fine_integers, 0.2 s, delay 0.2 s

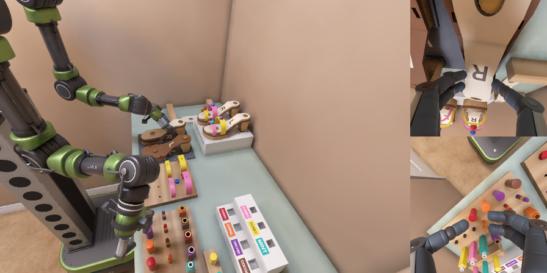R 302 -473 948, 0 1 -100, 58 81 0, 28, tips 0 -24 129, 12 22 130, -12 22 131. L 481 118 895, 60 -1 -80, 1 100 -1, 43, tips 0 30 144, 12 -28 146, -12 -31 146. Base. Camera 389 -747 1539, 25 72 -64, 96 -29 5
30226,-47311,94824,-9617,-29860,-65,2845,0,-2360,12925,1151,2190,13034,-1152,2200,13060,48101,11801,89470,16,24963,-197,4261,0,3015,14422,1152,-2848,14576,-1151,-3063,14607,0,0,0

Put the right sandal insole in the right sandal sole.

30211,-47326,94820,-9615,-29856,-67,2849,0,-2371,12880,1151,2231,13031,-1151,2190,13068,48137,11797,89582,9,24964,-194,2385,0,1315,14022,1152,-1548,14276,-1152,-1563,14307,-11,-6,-1
